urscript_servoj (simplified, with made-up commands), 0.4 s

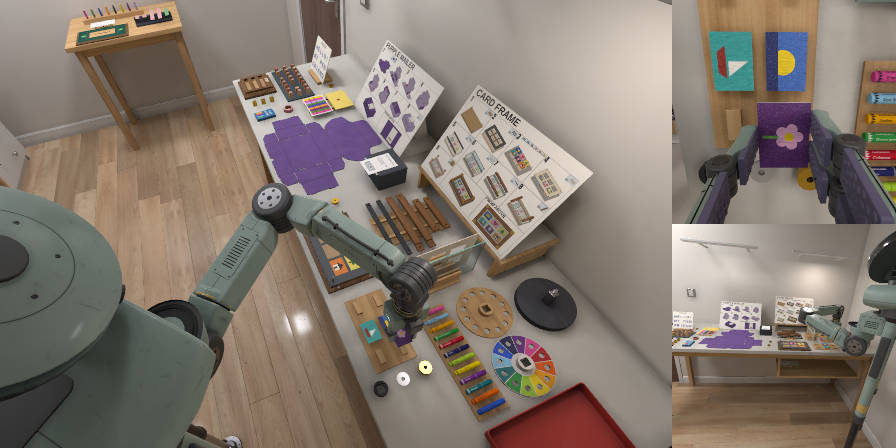R joints -3 102 82 109 -104 -93 25, 502 -369 84, 0 0 -100, 73 -68 0, 39. Torso joints 618. Base. Camera 140 -405 920, 56 30 -77, 43 -90 -4
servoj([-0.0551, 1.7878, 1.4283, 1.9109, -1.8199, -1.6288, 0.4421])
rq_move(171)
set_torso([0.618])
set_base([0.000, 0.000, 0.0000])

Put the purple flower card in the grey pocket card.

servoj([-0.2824, 1.7653, 1.3799, 1.9769, -1.8255, -1.6659, 0.5951])
rq_move(180)
set_torso([0.617])
set_base([0.000, 0.000, 0.0001])
